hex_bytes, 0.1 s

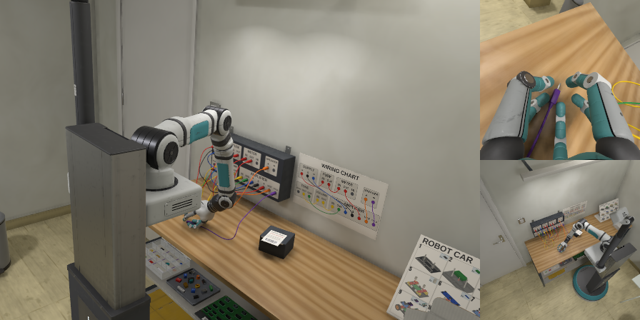R -159 899 1628, -67 65 37, 63 24 74, 41, tips 0 -30 147, 28 -9 146, 17 24 147, -14 22 146, -25 -10 146. Base. Camera 1688, 3 34 94, 100 -9 0

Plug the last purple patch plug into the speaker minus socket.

800800800800800800B808007D480082A7EE7FC8188247FF8347B87FF854819802800800800
